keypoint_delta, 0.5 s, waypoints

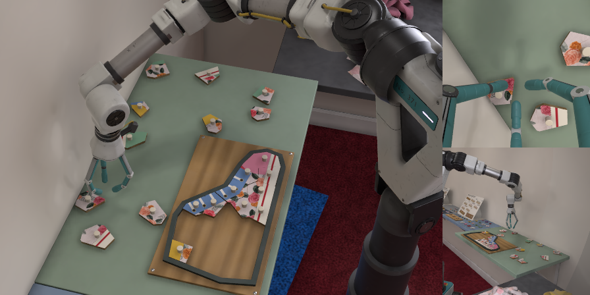R -286 1346 1113, -14 99 4, 29 7 -95, 29, tips 0 -21 200, 18 11 200, -18 11 200. Base. Camera 1420, 0 73 68, 100 -1 0

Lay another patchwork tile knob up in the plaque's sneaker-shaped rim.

R446527502495498507495500498t500500500i500500500m500500500 B500500500
